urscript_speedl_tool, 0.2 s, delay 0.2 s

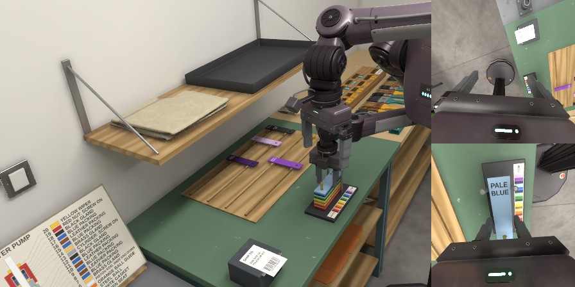R 289 814 1158, 0 100 0, 79 0 -62, 47. L 188 464 776, 0 100 0, -45 0 89, 110. Base. Camera 909, -6 47 88, 99 13 0

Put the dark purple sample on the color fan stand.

speedl(in_tool([0.001, -0.002, -0.044, 0.00, 0.00, 0.00]), a=5) # right
rq_move(130) # right
speedl(in_tool([0.000, 0.000, 0.000, 0.00, 0.00, 0.00]), a=5) # left
rq_move(0) # left
set_base([0.000, 0.000, 0.00])
